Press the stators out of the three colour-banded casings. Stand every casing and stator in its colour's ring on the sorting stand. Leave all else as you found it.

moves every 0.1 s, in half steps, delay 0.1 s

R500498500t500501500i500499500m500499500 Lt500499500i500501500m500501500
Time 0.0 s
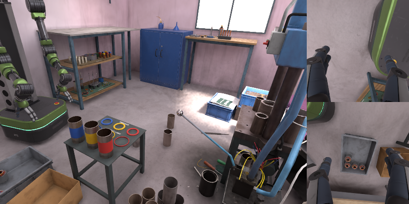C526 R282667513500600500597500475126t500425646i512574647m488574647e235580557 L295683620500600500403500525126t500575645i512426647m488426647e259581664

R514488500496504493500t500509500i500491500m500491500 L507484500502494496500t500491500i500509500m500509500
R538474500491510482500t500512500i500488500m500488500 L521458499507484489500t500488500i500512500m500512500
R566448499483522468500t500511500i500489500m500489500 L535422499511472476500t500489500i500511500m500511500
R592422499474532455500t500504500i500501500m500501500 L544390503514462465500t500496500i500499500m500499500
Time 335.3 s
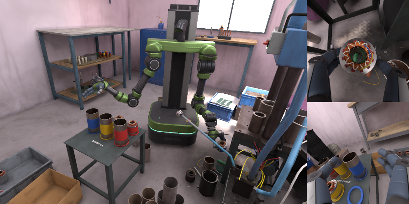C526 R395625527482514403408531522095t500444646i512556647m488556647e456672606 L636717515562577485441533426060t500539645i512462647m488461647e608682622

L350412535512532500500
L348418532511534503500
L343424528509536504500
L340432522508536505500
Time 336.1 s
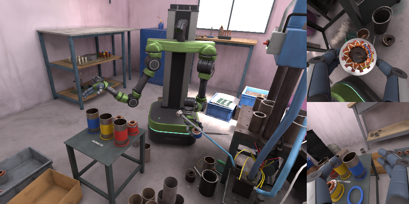C526 R395625527482514403408531522095t500443646i512556647m488556647e456672606 L587694525553579471419539457060t500539645i512462647m488461647e612682613

L329454510504540510500
L329454510504542510500
L329454510504542510500
L330454512501542509500
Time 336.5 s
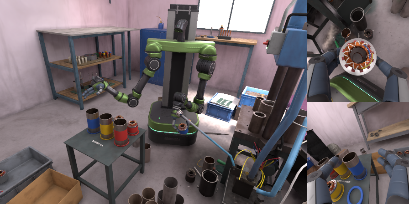C526 R395625527482514403408531522095t500443646i512556647m488556647e457672606 L560687526543582462410536476060t500539645i512462647m488461647e603682603

L329454513502540511500
L330452514499540510500
L331450516500540512500
L334448517499540510500
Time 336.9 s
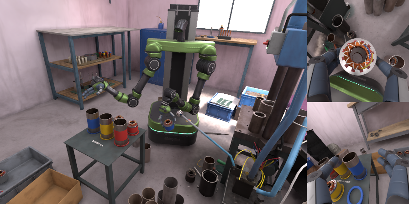C526 R395625527482514403408531522095t500443646i512556647m488556647e457672606 L530681528528584454405531500060t500539645i512462647m488461647e590680594

L334446517500538512500
L334444517499538513500
L335442518499538513500
L336440520499538513500
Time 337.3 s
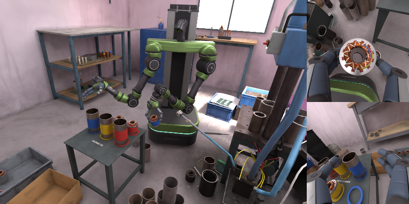C526 R395625527482514403408531522095t500444646i512556647m488556647e457672606 L507674531515585450405527517060t500539645i512462647m488461647e575674589

L337438519497536514500
L336438517497536514500
L338438516498536515500
L338436512498536515500
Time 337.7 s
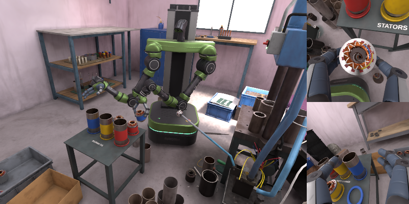C526 R395625527482514403408531522095t500444646i512556647m488556647e457672606 L477665534498585448410521538060t500539645i512462647m488461647e560666585

L338436509497534518500
L337438503497532518500t500464489i500530492m500531492
L338442493497532521500
L339452476498530523500
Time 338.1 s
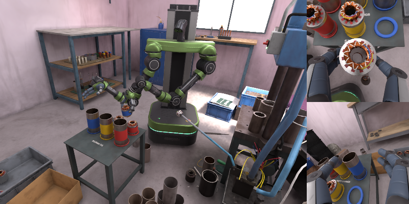C526 R395625527482514403408531522095t500443646i512556647m488556647e457672606 L451657535481584449417514553060t500539645i512462647m488461647e546654582

L347466459499526524500
L375486444500518523500
L409504437501510521500
L444514441501504516500
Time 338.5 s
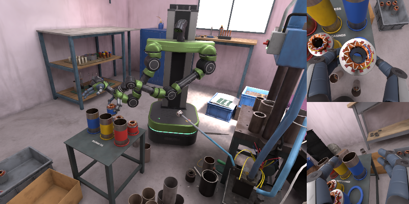C526 R395625527482514403408531522095t500443646i512556647m488556647e457672606 L427654530466581452423505564060t500539645i512462647m488461647e535639577

L469516451500500512500
L487510468
hold
hold
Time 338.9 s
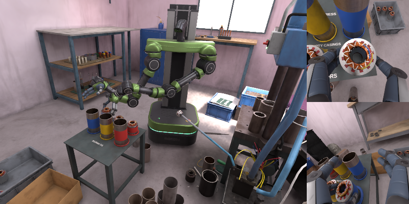C526 R395625527482514403408531522095t500444646i512556647m488556647e457672606 L421658522461579453424501565060t500539645i512462647m488461647e533632573

hold
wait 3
L504488502
R503496501 L504486502
hold
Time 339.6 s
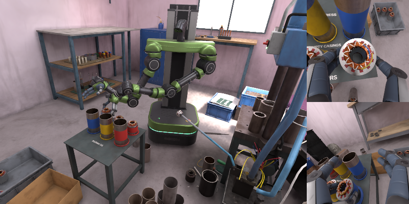C526 R395625527482514403408531522095t500444646i512556647m488556647e457672606 L421658522461579453424500565060t500539645i512462647m488461647e533632572

hold
hold
L502504503502500499500
L502518503505500497500
L502526503
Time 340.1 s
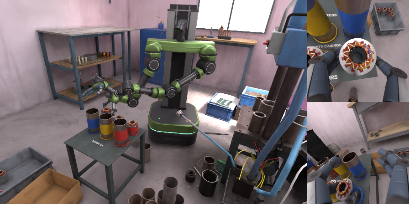C526 R395625527482514403408531522095t500443646i512556647m488556647e457672606 L421658522461579453424500565060t500539645i512462647m488461647e533632572

L504522502
L504514502
L503514501t500473494i500523495m500524495
L501506502t500490499i500508499m500508499
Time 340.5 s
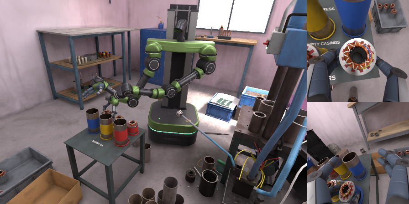C526 R395625527482514403408531522095t500443646i512556647m488556647e457672606 L421663522462581455424500565060t500539645i512462647m488461647e533632572

Lt500501500i500499500m500499500
Lt500502500i500498500m500498500
Lt500503500i500497500m500497500
Lt500503500i500496500m500496500
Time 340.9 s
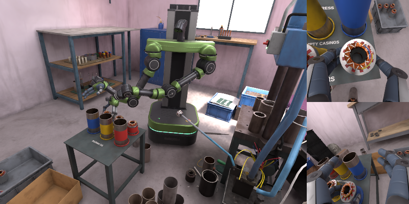C526 R395625527482514403408531522095t500443646i512556647m488556647e457672606 L421664522462581455424500565064t500541645i512460647m488460647e533632572

Lt500506500i500494500m500494500
Lt500504500m500496500
Li500497500
hold
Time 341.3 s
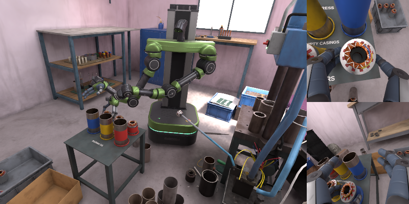C526 R395625527482514403408531522095t500444646i512556647m488556647e457672606 L421664522462581455424500565073t500546645i512456647m488455647e533632572

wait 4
L503500501
hold
hold
L501498502
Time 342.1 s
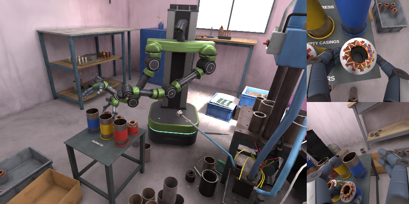C526 R395625527482514403408531522095t500444646i512556647m488556647e457672606 L421664522462581455424500565076t500547645i512454647m488454647e533632572

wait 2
L507484507t500506501i500495500m500494500
L512470516
L521448527
L532430532499498498500t500500499i500500499m500500499
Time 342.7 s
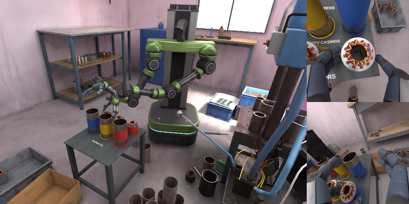C526 R395625527482514403408531522095t500443646i512556647m488556647e457672606 L422663523462581455424500565083t500551646i512451647m488451647e533633573

L558412532491492494500t500490500i500507500m500508500
L585402527483484487500t500498500i500502500m500502500
L613404512472474482500t500491500i500508500m500508500
L632408493466464479500t500502500i500499500m500498500
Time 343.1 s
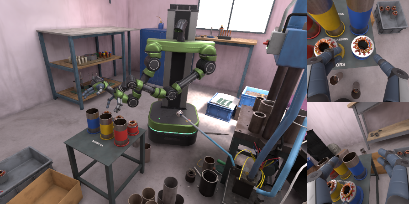C526 R395625527482514403408531522095t500443646i512556647m488556647e457672606 L431648528467579449421506561077t500547646i512453647m488453647e535638576

L643412479462456481500
L645412475460452485500
L646410477461452491500i500498500
L644408478464452494500
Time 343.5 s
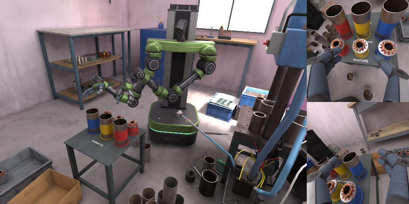C526 R395625527482514403408531522095t500443646i512556647m488556647e457672606 L453634524487569429411524539078t500548646i512453647m488452647e539645580

L645408480466452498500
L645408483468452499500
L647408486469452500500
L648408488471452502500
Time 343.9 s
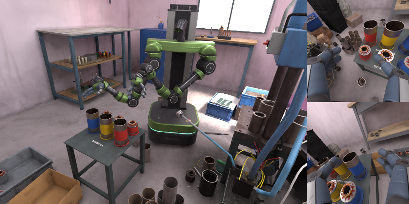C526 R395625527482514403408531522095t500443646i512556647m488556647e457672606 L477620520507555417405529511079t500548646i512453647m488452647e541650583

L648410488472454504500
L649410489473454505500
L649412489474456504500
L651414488475456506500
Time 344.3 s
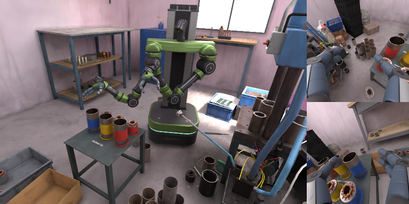C526 R395625527482514403408531522095t500444646i512556647m488556647e457672606 L500605517527543413405526483079t500548646i512453647m488452647e543651584

L651416488477458505500
L652416487479458504500
L654418486478458502500
L653418485479460501500
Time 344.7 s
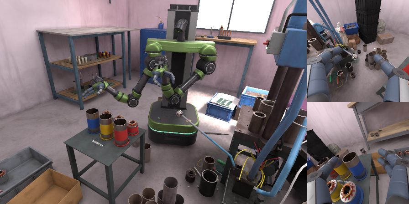C526 R395625527482514403408531522095t500443646i512556647m488556647e457672606 L525592515544534417410519460079t500548646i512453647m488452647e543651581

L655420483481460500500
L654420482483462499500
L654420482483462499500
L654420482483464496500
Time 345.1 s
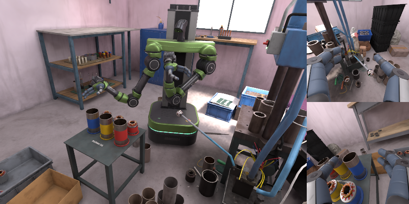C526 R395625527482514403408531522095t500444646i512556647m488556647e457672606 L549579512561526425421513440079t500548646i512453647m488452647e544647574

L654418482483464496500
L653418480485466495500
L654418482485468495500
L653418485486468492500
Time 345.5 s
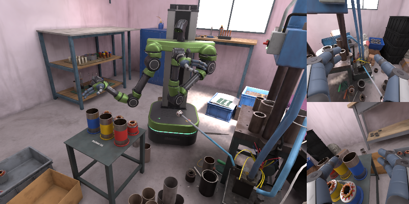C526 R395625527482514403408531522095t500443646i512556647m488556647e457672606 L574566509575519436434509425079t500548646i512453647m488452647e546641561

L652418487486470492500
L650416491487470491500
L651416496487472491500
L652414502486472490500
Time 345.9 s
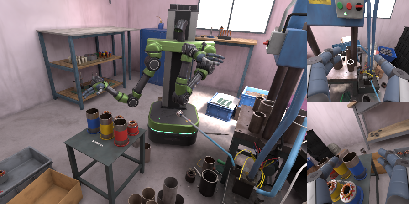C526 R395625527482514403408531522095t500443646i512556647m488556647e457672606 L598553506585512449448505415079t500548646i512453647m488452647e553632545

L652414506486474490500
L647416512486476490500
L627426515489480490500
L602442516493484493500
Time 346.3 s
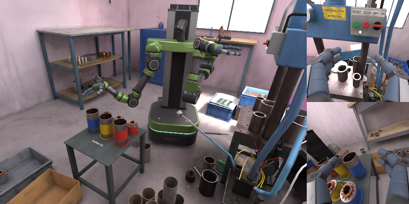C526 R395625527482514403407531522095t500443646i512556647m488556647e457672606 L622539507592504461461501408079t500548646i512453647m488452647e568622530

L564464512495490496500
L533480508
L512492504499498498500
L504498502
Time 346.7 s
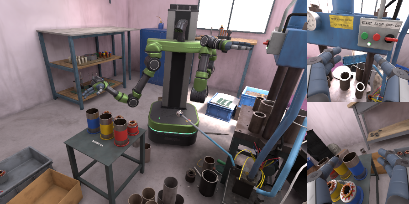C526 R395625527482514403408531522095t500443646i512556647m488556647e457672606 L632533508594501466466500406079t500548646i512453647m488452647e578616523

hold
hold
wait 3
L501502502
hold
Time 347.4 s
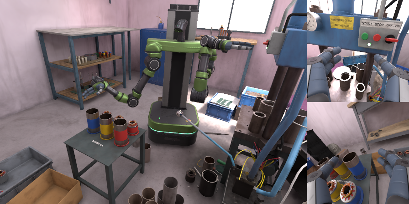C526 R395625527482514403408531522095t500443646i512556647m488556647e457672606 L632533508594500466466500406079t500548646i512453647m488452647e578616523

hold
hold
L522474493
L540450485
L552440477
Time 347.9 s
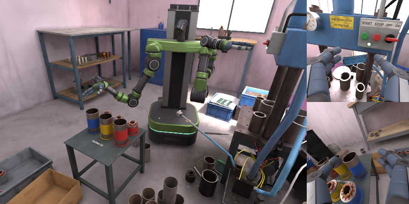C526 R395625527482514403408531522095t500443646i512556647m488556647e457672606 L632533508594500466466500406079t500548646i512453647m488452647e579616523

L553448476
L547468478
L540482482
L534494486
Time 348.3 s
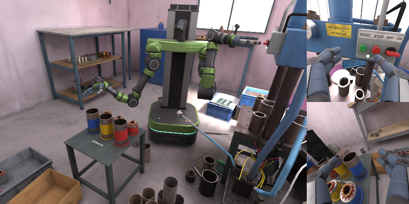C526 R395625527482514403408531522095t500443646i512556647m488556647e457672606 L640525504594500467467500406079t500548646i512453647m488452647e589607518

L529498489
L522500491
L518500491
L516500495t500501500
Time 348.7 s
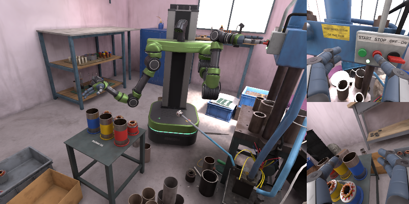C526 R395625527482514403408531522095t500444646i512556647m488556647e457672606 L645524501594500466466500406079t500548646i512453647m488452647e595607516

L511500498
L499500506t500502500
L484502512t500503500
L463512523
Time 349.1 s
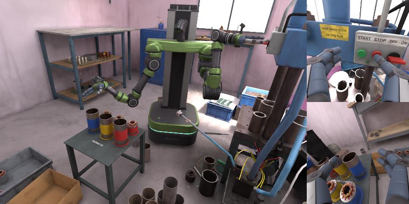C526 R395625528482514403408531522095t500443646i512556647m488556647e456672606 L645524501594500465465500406078t500547645i512453647m488452647e597607516

L443524533t500503500
L433544537t500501500
L436558533t500499500
L457550522t500499500
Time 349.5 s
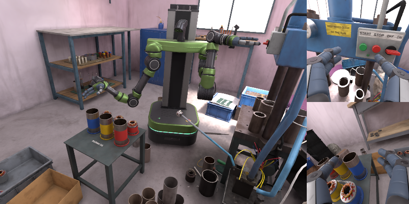C526 R395625527482514403407531522095t500444646i512556647m488556647e457672606 L639526504594500466466500406081t500550646i512453647m488452647e586610519

hold
hold
hold
hold
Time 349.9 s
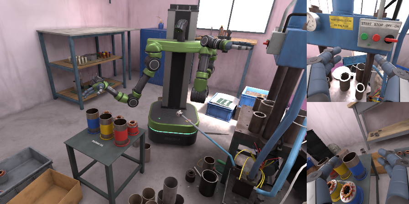C526 R395625527482514403408531522095t500444646i512556647m488556647e457672606 L632533508594500466466500406080t500549645i512453647m488452647e579616523

L501500502
L489510502505498497500t500502500i500497500m500498500
L468526499514492489500
L436546493528488473500m500498500
L405558484540486458500
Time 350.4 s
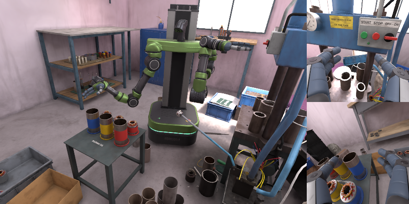C526 R395625527482514403408531522095t500443646i512556647m488556647e457672606 L630535508595499467467503406082t500551646i512451647m488451647e577618524

L381564480549490446500
L369560476553494438500
L364556474553498434500
L364552472551502430500
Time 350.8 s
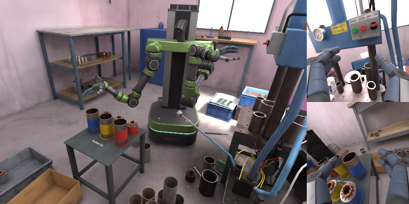C526 R395625527482514403408531522095t500443646i512556647m488556647e457672606 L614544505594481471478533408084t500551646i512450647m488450647e565634538

L364550467550506429500
L365550464547508428500
L366554463547510428500
L365558462545512429500
